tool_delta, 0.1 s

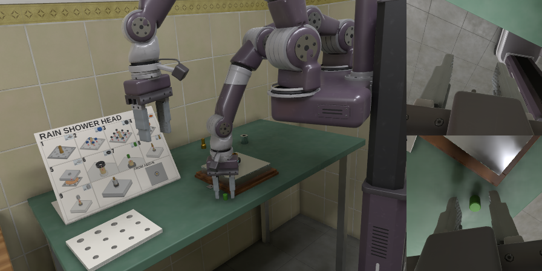R 21 488 898, 0 100 -1, 99 0 -12, 38. L -128 199 680, 1 100 1, 62 -1 79, 52. Base. Camera 510, -3 31 95, 100 10 0

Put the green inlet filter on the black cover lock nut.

R500500500500500500500 L500500500 B500500500
